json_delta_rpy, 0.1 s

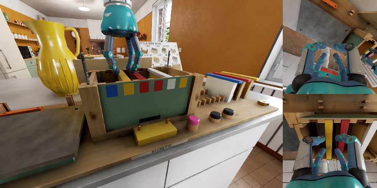R 446 -62 162, 0 0 -100, -68 -73 0, 41, tips 0 -26 123, 28 0 123, 0 29 124, -25 0 124. L 409 167 260, 1 0 -100, 97 -22 1, 30, tips 0 22 123, 22 0 123, 0 -22 123, -22 0 123. Base. Head -17 24. Camera 165 -27 209, 87 -27 -41, -30 -96 0

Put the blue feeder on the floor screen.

{"right": {"position": {"x": -1.6, "y": -13.2, "z": 2.9}, "grip": 0.30, "index": {"index_x": -1.4, "index_y": 0.0, "index_z": -0.2}, "middle": {"middle_x": 0.0, "middle_y": -1.0, "middle_z": -0.1}}}
